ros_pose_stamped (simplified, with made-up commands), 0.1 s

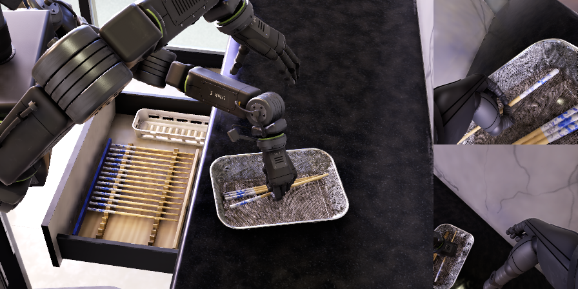R 508 -34 659, -1 0 -100, 98 -17 -1, 81, tips 13 -10 103, 18 89 104, 3 90 105, -11 90 102, -24 88 86. L 566 44 237, 1 0 -100, -30 95 0, 0, tips 15 -31 90, 16 -45 92, 6 -37 54, -9 -35 48, -18 -35 43. Base. Camera 371 -892 1362, 5 70 -71, 100 -6 1
right_pose: {position: {x: 0.5084, y: -0.0345, z: 0.6593}, orientation: {x: -0.766, y: -0.642, z: 0.002, w: 0.002}}
right_gripper: {position: 0.0806}
right_thumb: {thumb_x: 0.0125, thumb_y: -0.0104, thumb_z: 0.1033}
right_index: {index_x: 0.0177, index_y: 0.0890, index_z: 0.1043}
right_middle: {middle_x: 0.0033, middle_y: 0.0896, middle_z: 0.1053}
right_ring: {ring_x: -0.0105, ring_y: 0.0899, ring_z: 0.1022}
right_little: {little_x: -0.0237, little_y: 0.0878, little_z: 0.0858}
left_pose: {position: {x: 0.5664, y: 0.0436, z: 0.2372}, orientation: {x: -0.153, y: 0.988, z: 0.002, w: 0.004}}
left_gripper: {position: 0.0000}
left_thumb: {thumb_x: 0.0148, thumb_y: -0.0313, thumb_z: 0.0902}
left_index: {index_x: 0.0158, index_y: -0.0453, index_z: 0.0919}
left_middle: {middle_x: 0.0056, middle_y: -0.0373, middle_z: 0.0540}
left_ring: {ring_x: -0.0088, ring_y: -0.0355, ring_z: 0.0476}
left_little: {little_x: -0.0183, little_y: -0.0347, little_z: 0.0430}
base: {forward: 0.0000, left: 0.0000, turn_left: 0.000}

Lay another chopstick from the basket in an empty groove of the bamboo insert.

right_pose: {position: {x: 0.5084, y: -0.0344, z: 0.6593}, orientation: {x: -0.766, y: -0.642, z: 0.002, w: 0.002}}
left_pose: {position: {x: 0.5613, y: 0.0449, z: 0.2558}, orientation: {x: -0.153, y: 0.988, z: -0.001, w: 0.003}}
left_thumb: {thumb_x: 0.0155, thumb_y: -0.0351, thumb_z: 0.0879}
left_index: {index_x: 0.0166, index_y: -0.0408, index_z: 0.0895}
left_middle: {middle_x: 0.0056, middle_y: -0.0373, middle_z: 0.0539}
left_ring: {ring_x: -0.0089, ring_y: -0.0356, ring_z: 0.0475}
left_little: {little_x: -0.0178, little_y: -0.0347, little_z: 0.0437}
